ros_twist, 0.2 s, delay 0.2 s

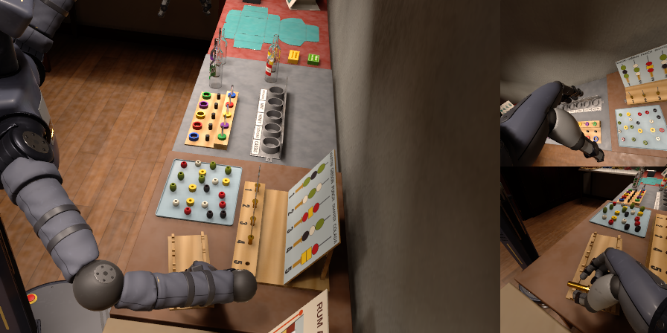R 378 -393 917, -57 12 -82, 20 98 0, 11, tips 15 28 124, 15 66 125, 6 43 74, -10 41 65, -21 39 59. L 491 54 1453, 0 0 -100, -100 0 0, 96, tips 15 12 123, 21 -106 124, 4 -106 125, -13 -107 122, -28 -104 102. Base. Camera 195 -1145 1977, 31 71 -64, 94 -33 9

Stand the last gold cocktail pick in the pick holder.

right_twist: {linear: {x: 0.012, y: 0.022, z: -0.077}, angular: {x: 0.00, y: 0.00, z: 0.00}}
right_gripper: {position: 0.012}
right_thumb: {thumb_x: 0.000, thumb_y: 0.000, thumb_z: 0.000}
right_index: {index_x: 0.000, index_y: 0.000, index_z: 0.000}
right_middle: {middle_x: 0.000, middle_y: 0.000, middle_z: 0.000}
right_ring: {ring_x: 0.000, ring_y: 0.000, ring_z: 0.000}
right_little: {little_x: 0.000, little_y: 0.000, little_z: 0.000}
left_twist: {linear: {x: 0.000, y: 0.000, z: 0.000}, angular: {x: 0.00, y: 0.00, z: 0.00}}
left_gripper: {position: 0.096}
left_thumb: {thumb_x: 0.000, thumb_y: 0.000, thumb_z: 0.000}
left_index: {index_x: 0.000, index_y: 0.000, index_z: 0.000}
left_middle: {middle_x: 0.000, middle_y: 0.000, middle_z: 0.000}
left_ring: {ring_x: 0.000, ring_y: 0.000, ring_z: 0.000}
left_little: {little_x: 0.000, little_y: 0.000, little_z: 0.000}
cmd_vel: {linear: {x: 0.000, y: 0.000}, angular: {z: 0.00}}
